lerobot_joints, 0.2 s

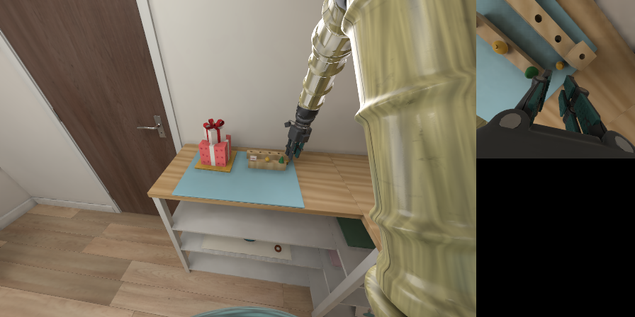R joints 145 -2 -19 101 23 -43 138, 764 -367 102, 10 3 -99, 20 -98 -1, 24. Torso joints 579. Camera 138 -13 544, 81 -11 -58, -13 -99 0
{"j1.pos": 144.9, "j2.pos": -1.8, "j3.pos": -18.9, "j4.pos": 100.8, "j5.pos": 23.0, "j6.pos": -43.0, "j7.pos": 138.1, "grip.pos": 22, "t1.pos": 578.8}

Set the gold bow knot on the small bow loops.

{"j1.pos": 143.4, "j2.pos": -2.2, "j3.pos": -19.4, "j4.pos": 100.3, "j5.pos": 22.8, "j6.pos": -43.3, "j7.pos": 138.6, "grip.pos": 22, "t1.pos": 578.9}
